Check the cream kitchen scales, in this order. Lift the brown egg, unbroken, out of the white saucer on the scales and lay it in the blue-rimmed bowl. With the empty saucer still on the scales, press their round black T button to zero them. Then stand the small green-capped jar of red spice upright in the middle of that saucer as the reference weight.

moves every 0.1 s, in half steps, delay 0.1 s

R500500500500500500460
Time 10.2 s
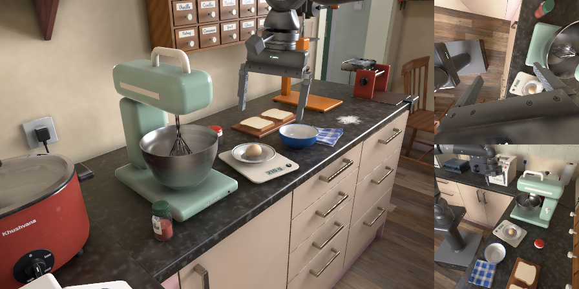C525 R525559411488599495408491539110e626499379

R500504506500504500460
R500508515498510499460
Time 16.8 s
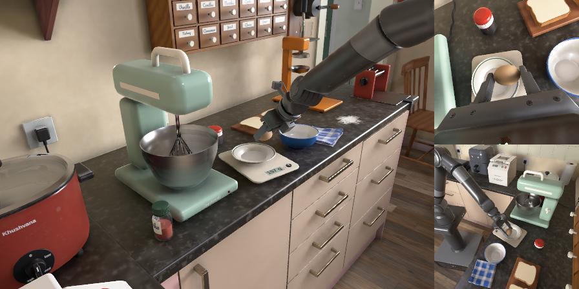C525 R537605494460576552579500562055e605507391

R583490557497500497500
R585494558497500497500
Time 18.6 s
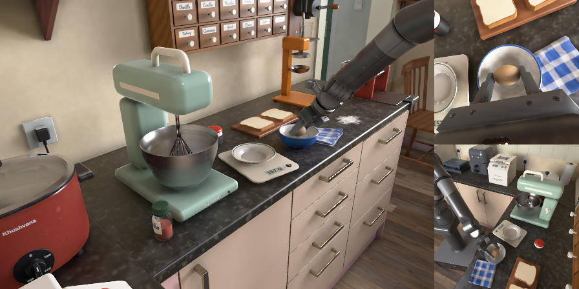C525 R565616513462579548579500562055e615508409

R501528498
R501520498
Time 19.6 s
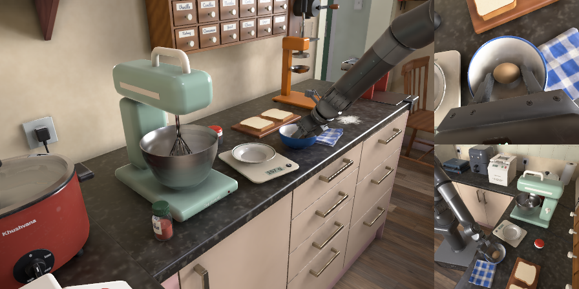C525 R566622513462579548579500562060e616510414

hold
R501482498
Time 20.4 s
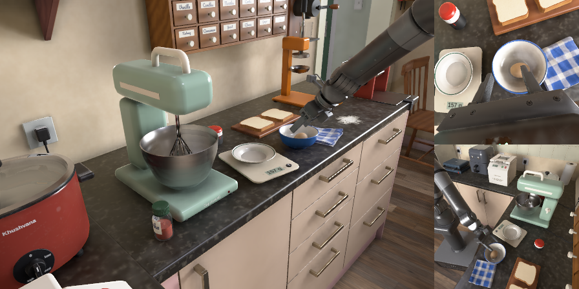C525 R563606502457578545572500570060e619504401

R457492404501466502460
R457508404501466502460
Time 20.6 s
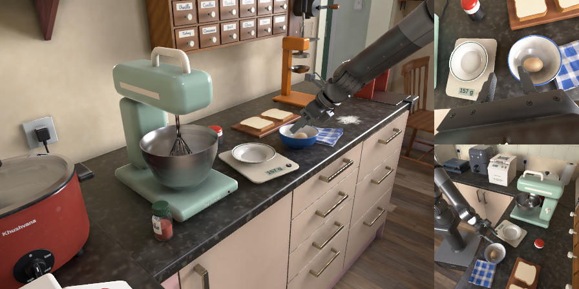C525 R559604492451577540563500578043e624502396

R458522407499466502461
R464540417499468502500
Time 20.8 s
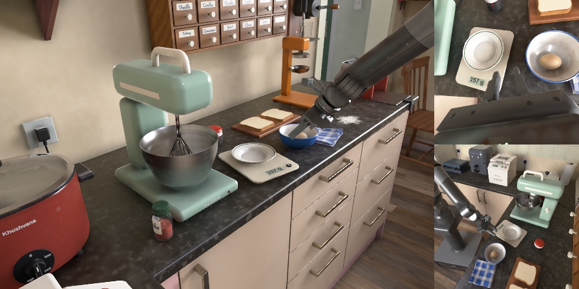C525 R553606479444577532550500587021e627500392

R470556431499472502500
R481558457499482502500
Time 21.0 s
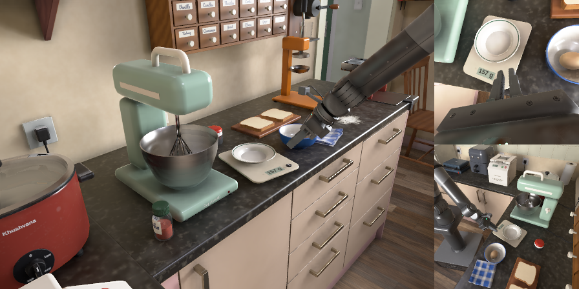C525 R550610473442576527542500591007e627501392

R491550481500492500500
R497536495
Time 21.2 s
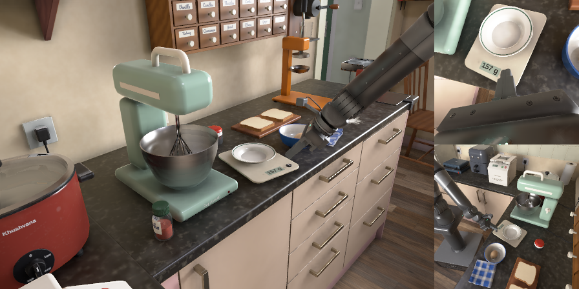C525 R548616469440576524537500593000e625502395

R501526498500498500500
R502518501
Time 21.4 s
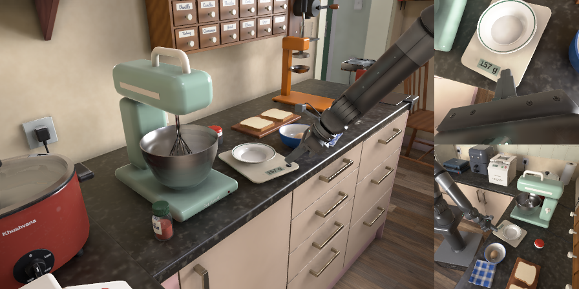C525 R548620469440576524537500593000e623502397

R500514500
hold
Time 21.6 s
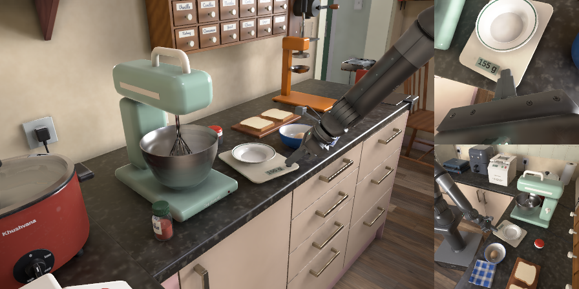C525 R548621469439576523536500593000e622503399

hold
R501488496
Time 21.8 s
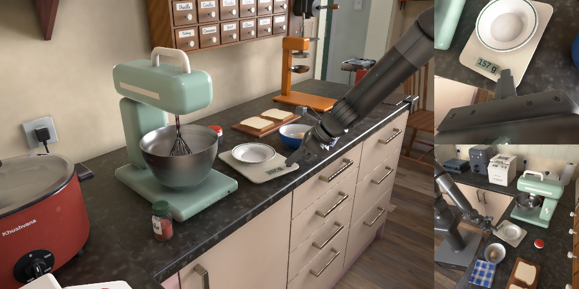C525 R548621469439576524536500593000e622503399

R502468486501498498500
R490444462501494498500
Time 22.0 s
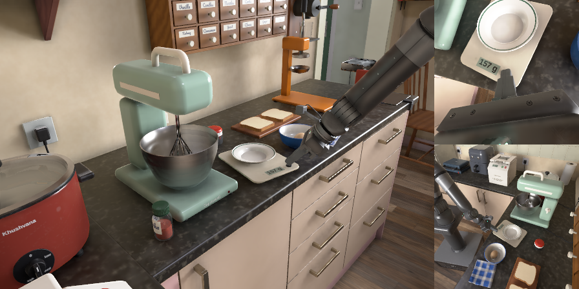C525 R548618467439576523536500593000e624502396

R473434440498488499540
R456444423498486499540
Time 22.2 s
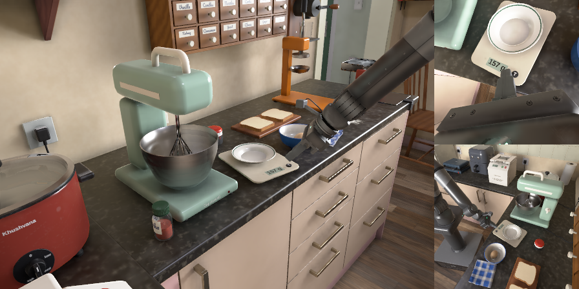C525 R547613463439576522533500594000e626501393

R444462413501486498540
R432478410501486498540
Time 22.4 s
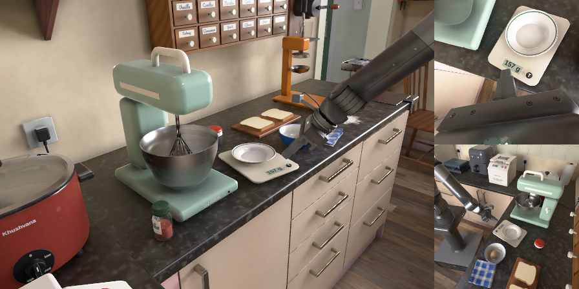C525 R541607454438577518528500596000e630499387

R428488411500488500540
R425492412500488500540
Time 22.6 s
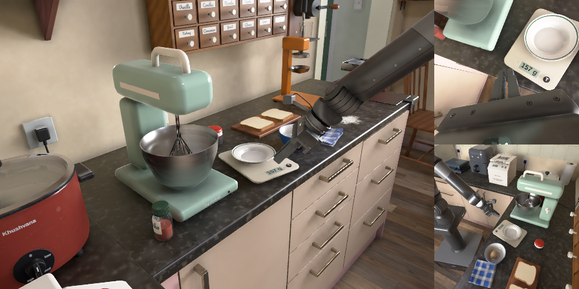C525 R534606444438577515523500597012e630499384

R423492413500488500540
R420494417498490499536
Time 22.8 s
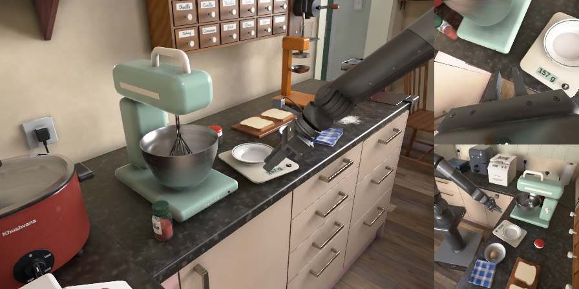C525 R526605435437577512519499598030e629499383

R419492420499492502500
R417492420499494502500
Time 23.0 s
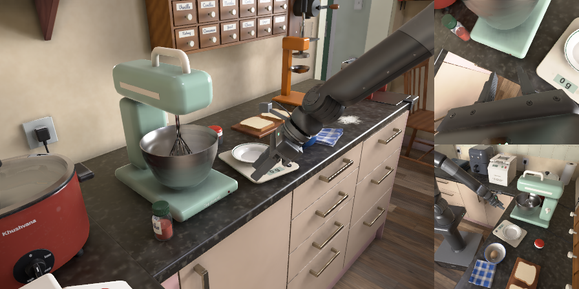C525 R517604426437577510515500599048e626499382

R416492424499494502500
R412494429
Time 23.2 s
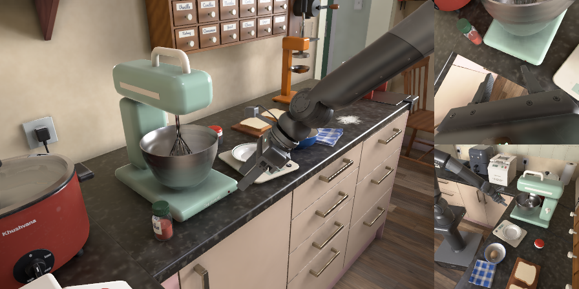C525 R507603417436577509513500599061e622500381

R408492436499498502500
R400492444
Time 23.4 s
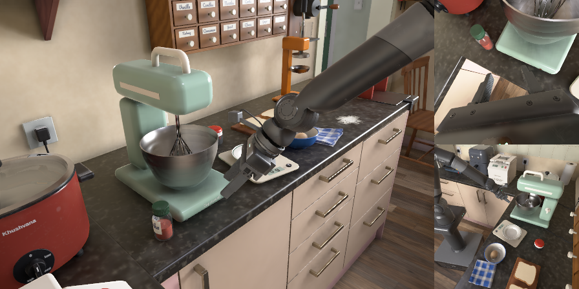C525 R498603410436577508512500599061e616501380

R398494456
R406494467501502502500
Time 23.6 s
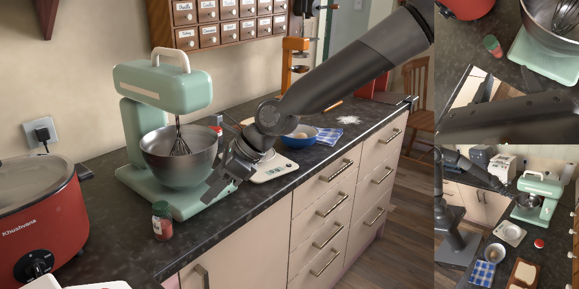C525 R486602404436576507511500599061e608504377

R419494477
R444496484
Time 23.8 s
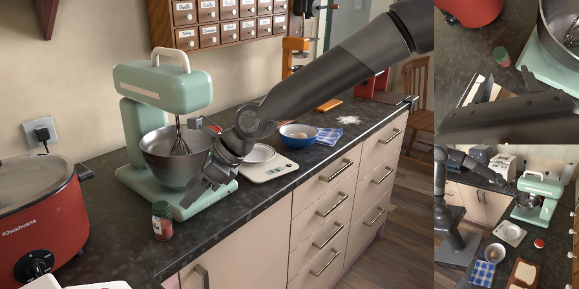C525 R477602401436576508512500599061e600507374

R467498491
R487498496499502502500
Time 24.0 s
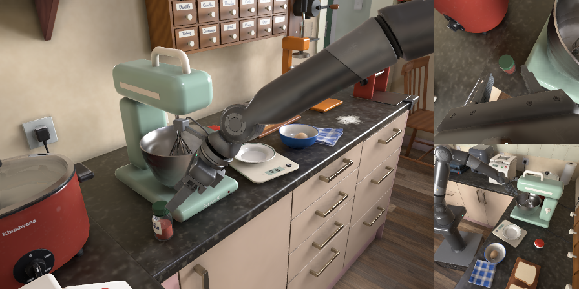C525 R471601399436576508512499599061e595509372

hold
R500498500
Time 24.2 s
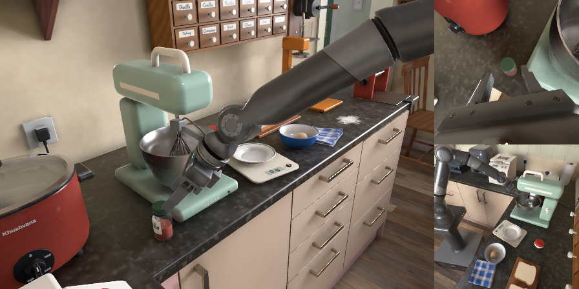C525 R470601399435576509513500599061e594510371

hold
hold
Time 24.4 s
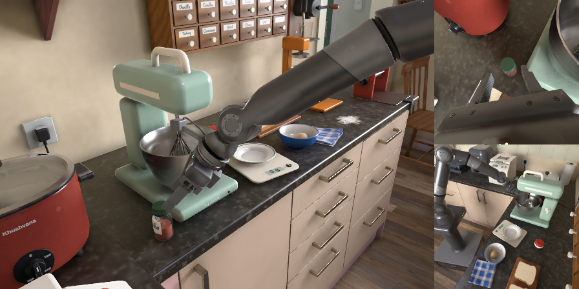C525 R470601399435576509513500599061e594510371

hold
R493514502
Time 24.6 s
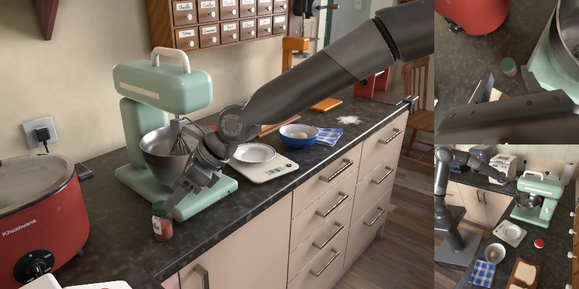C525 R470601399435576509513500599061e594510371

R484532506
R475552507
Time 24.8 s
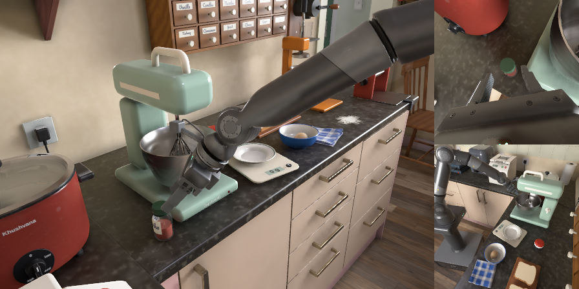C525 R469603399435575509513500599061e593510372

R471560508
R472558504
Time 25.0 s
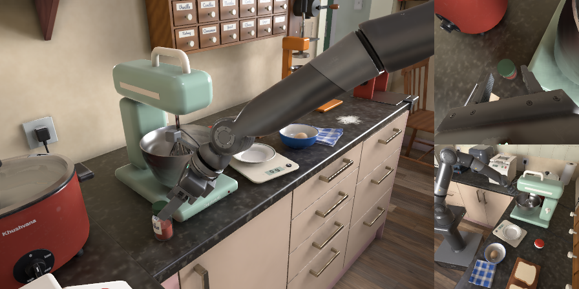C525 R466609400435576509513500599061e589513373

R476550505500500500488
R482536503
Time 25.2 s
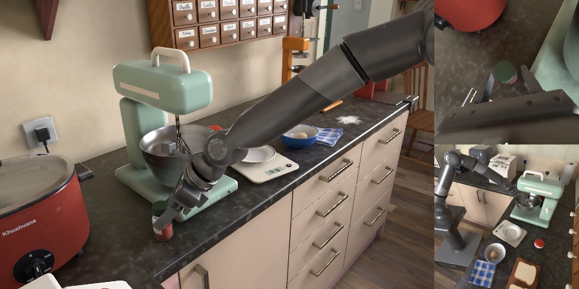C525 R462617401435576509513500599061e582518375

R491522502
hold
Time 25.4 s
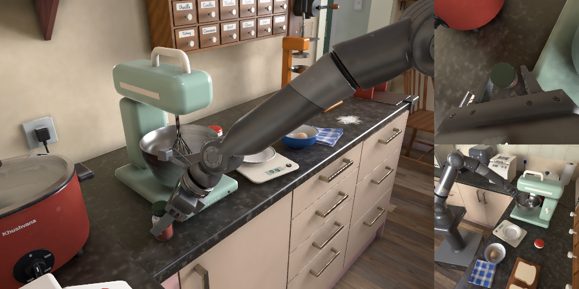C525 R461619401435576509513500599055e581519376

R500502500
hold
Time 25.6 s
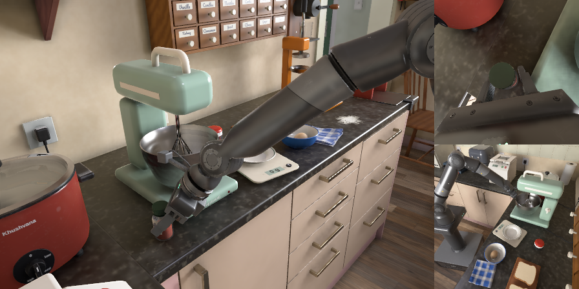C525 R461620401435576509513500599049e580519376

R500500500500500500490
hold
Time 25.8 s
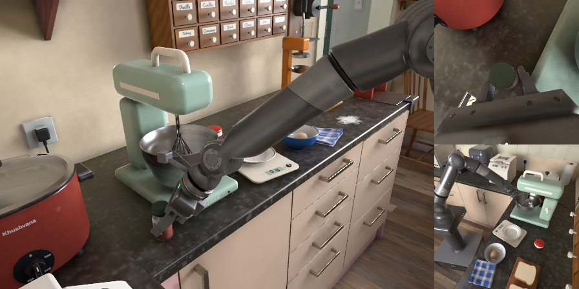C525 R461620401435576509513500599045e580519376

hold
hold
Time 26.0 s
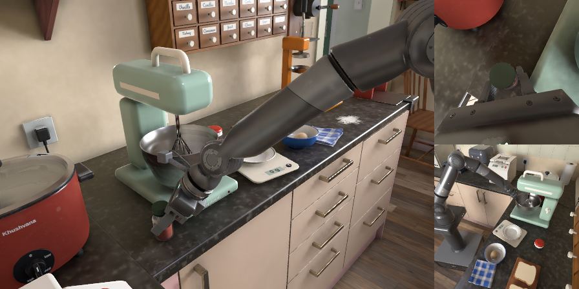C525 R461620401435576509513500599043e580519376

hold
hold
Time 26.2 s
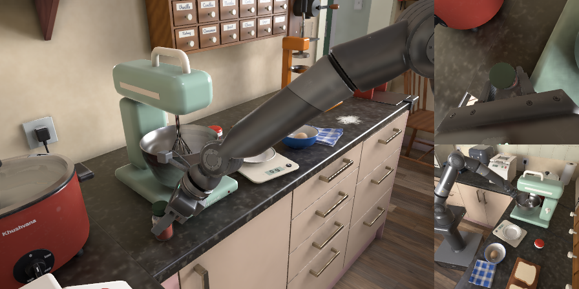C525 R461620401435576509513500599043e580519376

R507480496
R519460493
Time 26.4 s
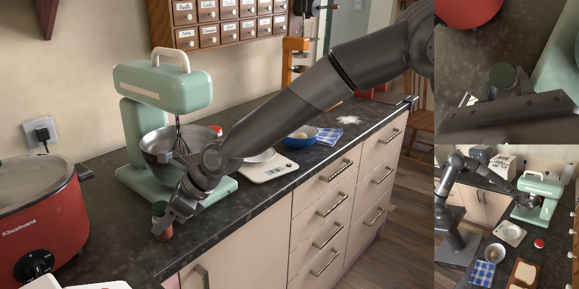C525 R462619401435576509513500599043e581518376

R540438493
R560426492501498498500
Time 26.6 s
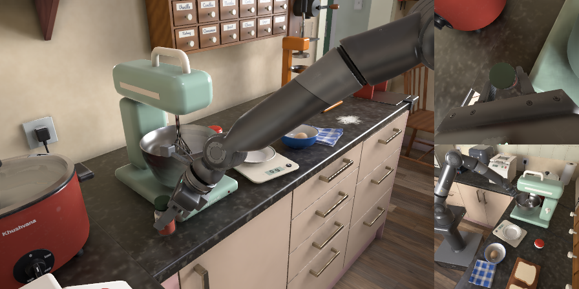C525 R464614400435576509513500599043e583517375

R577424499499500498500
R587434510499502498500
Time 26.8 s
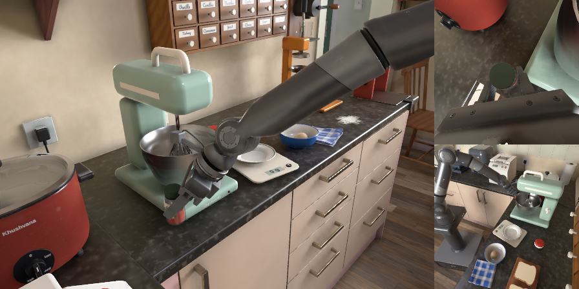C525 R471606399435576508512500599043e591512373

R592446527501502498500
R594458542501504498500
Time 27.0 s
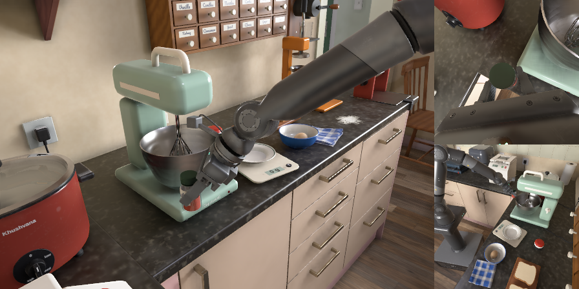C525 R481599401436576509513500599043e601507372

R586476562499506498500
R577490580499506498500
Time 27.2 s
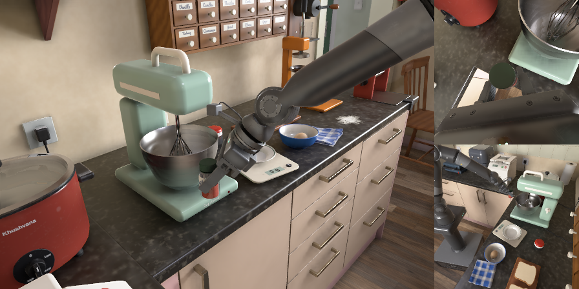C525 R491595406436576510515500599043e611503373

R569498593501508498500
R562502597500510500500
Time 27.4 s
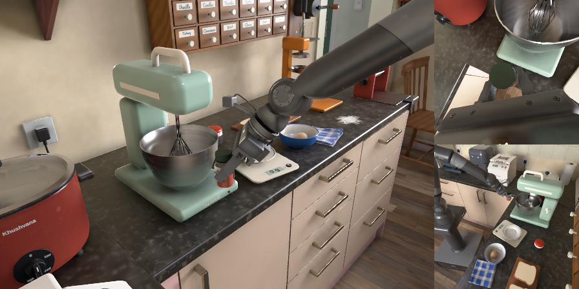C525 R499595415437577511517500598043e616501375

R554508601500512500500
R549510604500514500500
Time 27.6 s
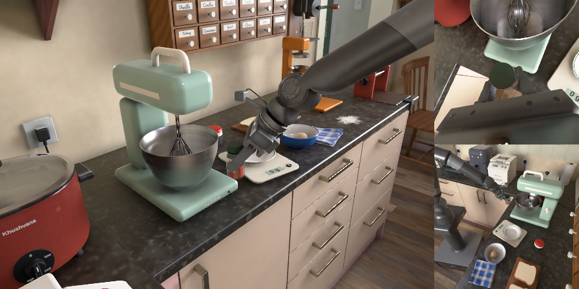C525 R506595426438577513521500598043e620500378

R544512606500516500500
R542514608502516501500
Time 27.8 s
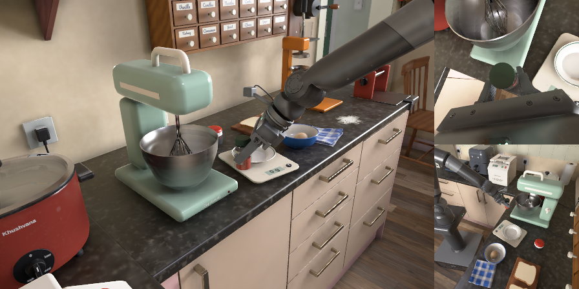C525 R511597437438577517527501596043e620500380

R536516608502518501500
R531518609502518501500
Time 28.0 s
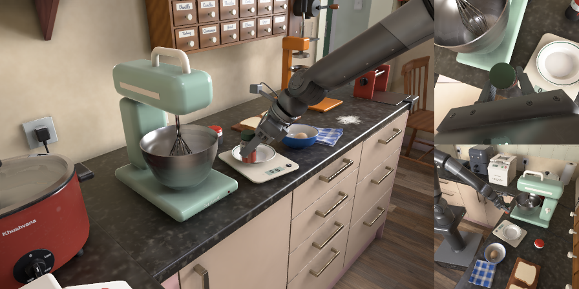C525 R515598449439577521532500595043e619501383

R527518610501518502500
R525520609501518502500
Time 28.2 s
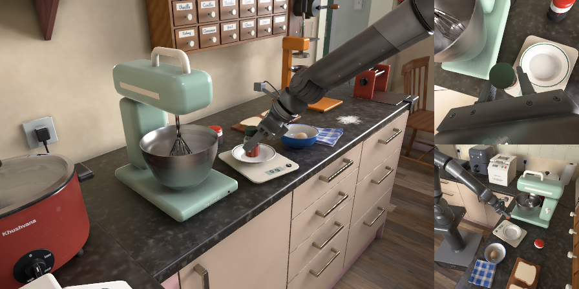C525 R519600461441576525539500592043e616502387

R521518600502518501500
R518516582500516500500
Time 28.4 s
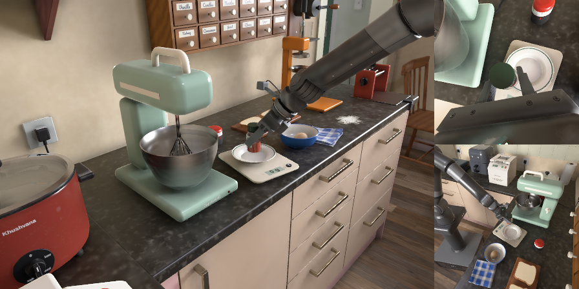C525 R521603473442576529545500589043e613504391

R513510556499510502500
R507504533501504502500
